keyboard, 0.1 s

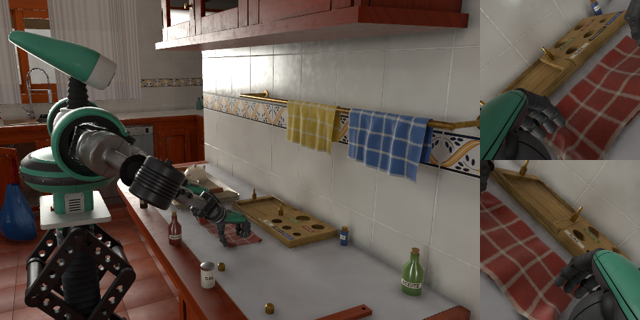R -29 562 1236, 11 97 23, 67 -24 70, 51, tips 15 14 125, 21 80 125, 4 80 125, -12 79 122, -28 82 110. L -131 555 1431, 25 97 -6, -96 24 -11, 50, tips 15 -14 124, 21 -80 125, 4 -80 125, -13 -80 122, -28 -82 109. Base. Camera 591, 0 23 97, 100 1 0

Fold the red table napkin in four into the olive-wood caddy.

R> z2 L> z2
